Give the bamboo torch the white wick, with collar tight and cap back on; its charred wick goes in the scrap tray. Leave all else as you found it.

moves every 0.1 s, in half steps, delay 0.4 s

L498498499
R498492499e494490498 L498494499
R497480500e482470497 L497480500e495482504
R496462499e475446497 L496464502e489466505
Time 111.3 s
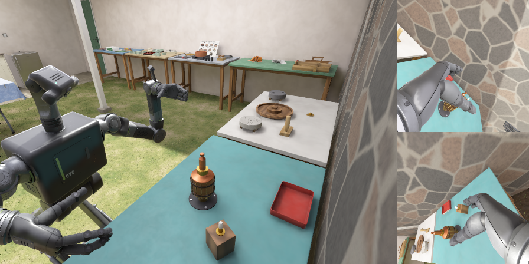C530 R439596328565516574564540435096t515488623i521606624m504606625r487607622l472604602e346640294 L470578472513505401401508487096t515512623i521394624m504394625r487393622l472396602e433656525

R494448501498500499500e474434499 L494450501e487452508
R497440500e481428499 L497442500e489444509
R500442500e486430500 L500440500e490442510
R501448498e487438501 L503446500500500500500e490446507
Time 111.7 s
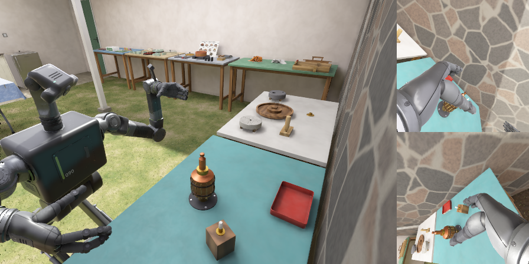C530 R439593328565516574564540435096t515488623i521606624m504606625r487607622l472604602e344638293 L470575472513504401401508487096t515512623i521394624m504394625r487393622l472396602e432655525

R501456498e488446503 L501454498e490454503
R501454498e489446502 L501454498e492454501
R502456497e489448502 L502456497e492456501
R502458497e489448502 L502456497e492456501
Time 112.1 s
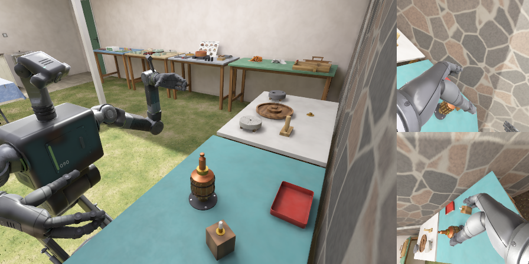C530 R439581329565517574564539434096t515488623i521606624m504606625r487607622l472604602e341624293 L469564472513504401401508487096t515512623i521394624m504394625r487393622l472396602e430643527

R503464500502500501500e486448502 L502460497e490460500
R503474500e482454502 L503472500e489470495
R501488498e484472501 Le491486496
L501496498
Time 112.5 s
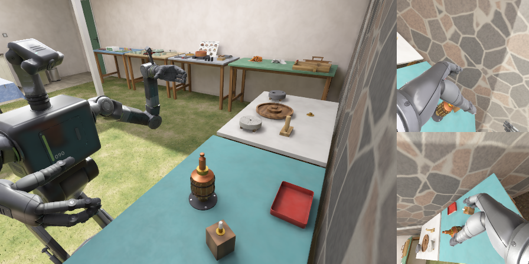C530 R439573328565517574564539434096t515488623i521606624m504606625r487607622l472604602e338613294 L470555472513504401401508488096t515512623i521394624m504394625r487393622l472396602e429634528

hold
hold
hold
hold
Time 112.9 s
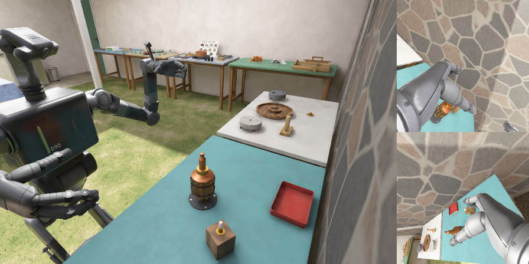C530 R439568328565516574564540435096t515488623i521606624m504606625r487607622l472604602e335604294 L470550472513505401401508488096t515512623i521394624m504394625r487393622l472396602e427628527

B501502500
B505509500
R503498500 B510520500
B516532500
B520542500
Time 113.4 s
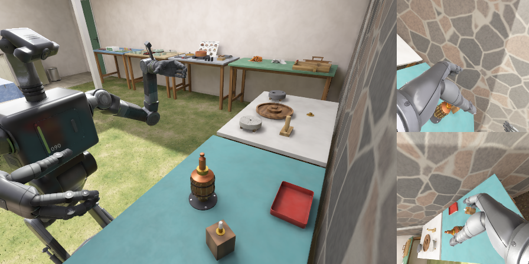C530 R439568328565516574564540435096t515488623i521606624m504606625r487607622l472604602e335604294 L470550472513505401401508488096t515512623i521394624m504394625r487393622l472396602e427628527

B524549499
B527554499
B529557500
B528557500
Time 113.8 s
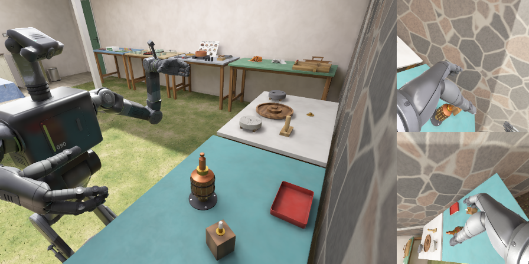C530 R443568331565516574564540435096t515488623i521606624m504606625r487607622l472604602e343604299 L473549474513505401401509487096t515512623i521394624m504394625r487393622l472396602e433628532

B527554499
B525550499
B522544500
B517535500
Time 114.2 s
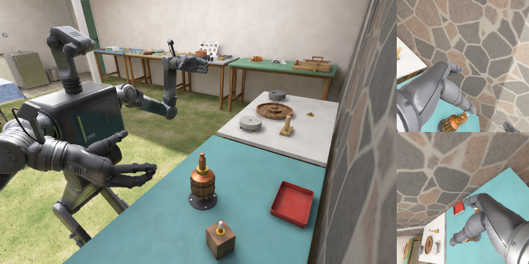C530 R463568347565516574564540435096t515488623i521606624m504606625r487607622l472604602e362604315 L494550491513504401401508488096t515512623i521394624m504394625r487393622l472396602e454628548

B512525500
B507514500
hold
hold
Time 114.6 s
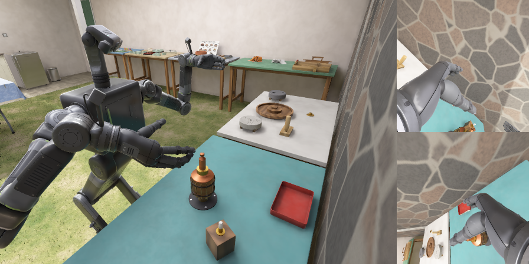C530 R484568363565517574564540434096t515488623i521606624m504606625r487607622l472604602e382604330 L516550507513504401401508488096t515512623i521394624m504394625r487393622l472396602e474628563

hold
hold
hold
hold
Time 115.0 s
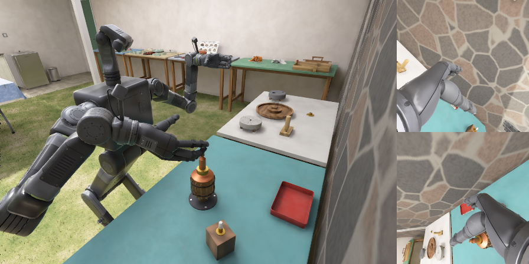C530 R493568369565517574564540434096t515488623i521606624m504606625r487607622l472604602e387604335 L524550513512504401401508488096t515512623i521394624m504394625r487393622l472396602e480627568

hold
hold
hold
hold
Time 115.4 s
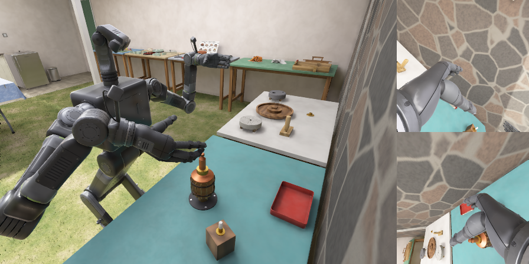C530 R492568368565516574564540434096t515488623i521606624m504606625r487607622l472604602e388604335 L523550512513505401401508488096t515512623i521394624m504394625r487393622l472396602e480628568

R501496506506498499500
R503492517514496498500e500498500
R503484530526492499500e501496498
R502476541537488497500e501492498
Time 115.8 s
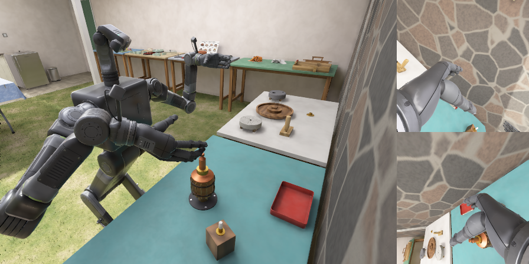C530 R492568369565516574564540434096t515488623i521606624m504606625r487607622l472604602e388604335 L523550512513504401401508488096t515512623i521394624m504394625r487393622l472396602e480628568

R501468550550486499500e501494498
R499462556562484500500e501492498
R497454559574482504500e501492498
R496448554586480507500e501492498
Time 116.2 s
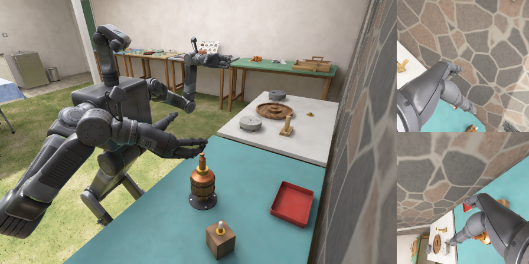C530 R492566372563509577566545440096t515488623i521606624m504606625r487607622l472604602e388604335 L523550512513505401401508488096t515512623i521394624m504394625r487393622l472396602e480628568

R496442544598478514500e501490498
R498442530608476521500e504490498
R502444514615478528500e504488498
R511452495624478537500e504488498
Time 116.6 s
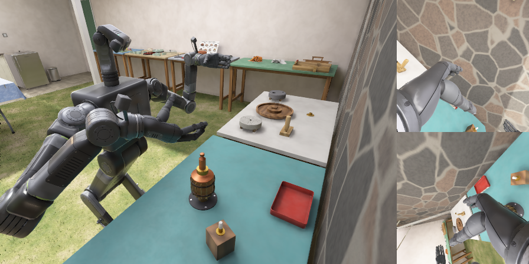C530 R492558383555476580571564470096t515488623i521606624m504606625r487607622l472604602e389602334 L523550512513504401401508488096t515512623i521394624m504394625r487393622l472396602e480628568

R522464476630478542500e504486498
R532484459634480547500
R541508443638484552500
R544534435637488556500
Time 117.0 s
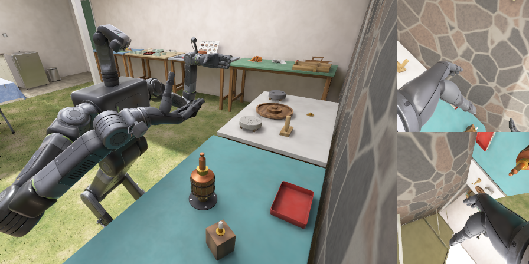C530 R491545389551432553561572533096t515488623i521606624m504606625r487607622l472604602e389600334 L523550512513505401401508488096t515512623i521394624m504394625r487393622l472396602e480628568

R547560431637494556500
R545586431634500557500e497488498
R537608435630508556500e497488498
R525622441624514554500e497486498
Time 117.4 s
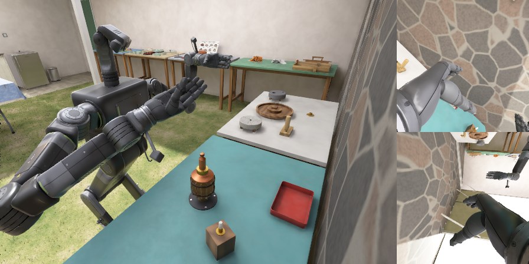C530 R497540382568426500538535585096t515488623i521606624m504606625r487607622l472604602e389598333 L523550513513504401401508488096t515512623i521394624m504394625r487393622l472396602e480628568

R511632454613520552500e497488498
R497634463603526549500e498488499
R483630473591530548500e498490499
R474624479581534546500e497494498
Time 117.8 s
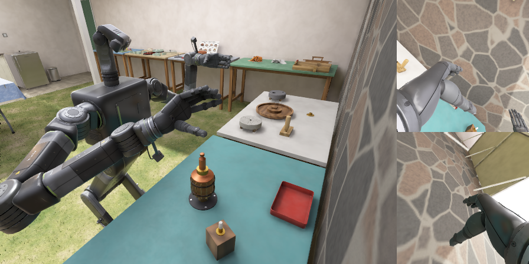C530 R507556367588483455536462585096t515488623i521606624m504606625r487607622l472604602e389595333 L523550513513504401401508488096t515512623i521394624m504394625r487393622l472396602e480628568

R468610487568534539500e503492500
R464592492556532535500e503490500
R466574496543526529500e498492499
R470556498531522522500e500494500
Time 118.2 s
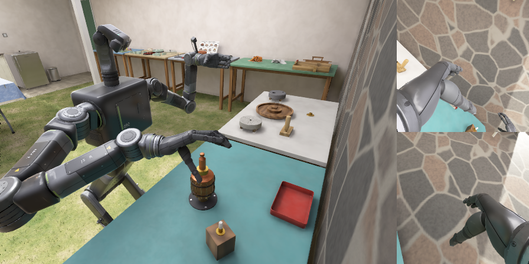C530 R508585358575549455565432533096t515488623i521606624m504606625r487607622l472604602e389593333 L523550512513504401401508488096t515512623i521394624m504394625r487393622l472396602e480628568

R477540498523516516500
R486522500512510511500
R494508498
hold
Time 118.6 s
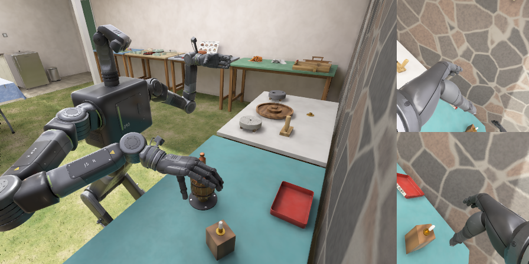C530 R500608356549583472584447487096t515488623i521606624m504606625r487607622l472604602e388591333 L523550512513505401401508488096t515512623i521394624m504394625r487393622l472396602e480628568

R501500498500500500500
hold
hold
R500498500 Le509502491
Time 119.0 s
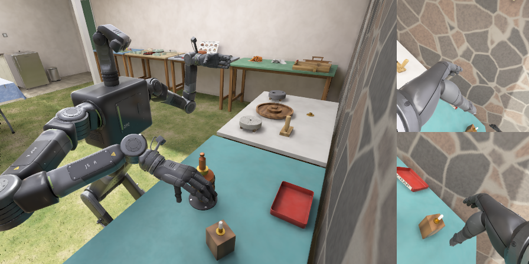C530 R496615356538590479586458472096t515488623i521606624m504606625r487607622l472604602e388591333 L523550512513504401401508488096t515512623i521394624m504394625r487393622l472396602e480628568

Le522506476
Le534508463
Le538508458
Le540504455
Rt500504501i500497501m500496500r500496500l500497502 L499502494t500497501i500503501m500504500r500504500l500503502e533502457
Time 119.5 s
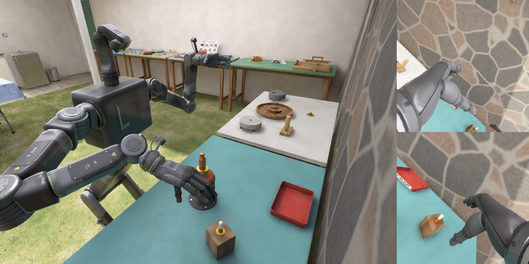C530 R496615356537590479586458472096t515488623i521606624m504606625r487607622l472604602e388591333 L523550513513504401401508488096t515512623i521394624m504394625r487393622l472396602e480628567

Rt500509501i500491501m500491500r500491500l500493504 L497506480507502500500t500491501i500509501m500509500r500510500l500507504e520500475
Rt500511501i500489501m500488500r500488500l500491504 L492516460513502499500t500488501i500511501m500512500r500512500l500509504
Rt500513500i500488500m500488500r500488500l501491504 L487526436519504501500t500488500i500512500m500512500r500512500l501509504
Rt500512500i500489500m500488500r500488500l501492503 L482534418523504502500t500489500i500511500m500512500r500512500l501508503
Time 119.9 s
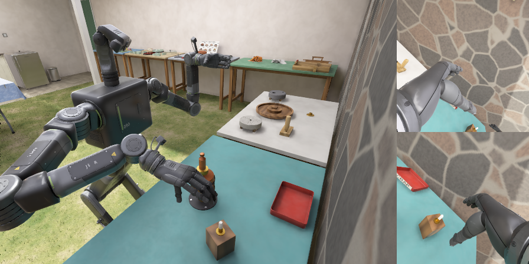C530 R496615356537590479586458472096t515488623i521606624m504606625r487607622l472604602e388591333 L523550512513504401401508488096t515512623i521394624m504394625r487393622l472396602e487629559

Rt500505500i500499500m500497500r500494500l500494502 L482540406529506501500t500488500i500511500m500512500r500512500l500509502
Rt500515500i500492500m500495500r500493500l500493501 L480542402530506502500t500486500i500511500m500512500r500512500l500512501
Rt500504500i500497500r500498500 L479542399530506502500t500488500i500511500m500511500r500511500
Rm500495500r500497500 L479542399530506502500t500493500i500503500m500502500r500505500l500505500e528440520
